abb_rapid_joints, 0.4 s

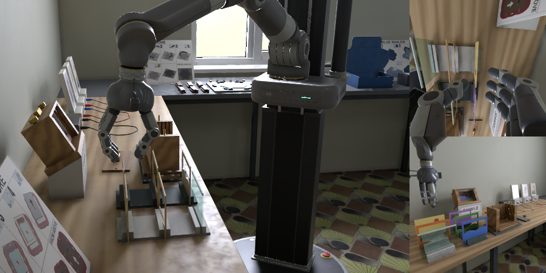R joints 6 55 -22 59 -5 76 10, 755 -228 212, 4 -9 -100, 55 -83 10, 37, tips 0 -31 176, 30 30 178, 0 29 178, -30 30 178. Torso joints 778. Base. Camera 1735 382 596, -88 -36 -29, -39 92 2
MoveAbsJ [5.6,55.1,-22.5,59.3,-5.3,76.0,10.4], vmax, fine, tool0;
g_MoveTo 37.5;
Set_thumb [0.0,-31.5,176.1];
Set_index [30.3,29.7,178.1];
Set_middle [0.0,29.3,178.1];
Set_ring [-30.3,29.8,178.1];
Set_torso [778.1];
Set_base [0.0,0.0,0.0];

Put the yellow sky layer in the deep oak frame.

MoveAbsJ [5.7,57.9,-22.1,55.7,-5.0,76.3,11.3], vmax, fine, tool0;
g_MoveTo 38.1;
Set_thumb [0.0,-31.0,175.8];
Set_index [30.3,29.8,178.1];
Set_middle [0.0,29.2,178.0];
Set_ring [-30.3,29.9,178.0];
Set_base [0.1,0.0,0.0];
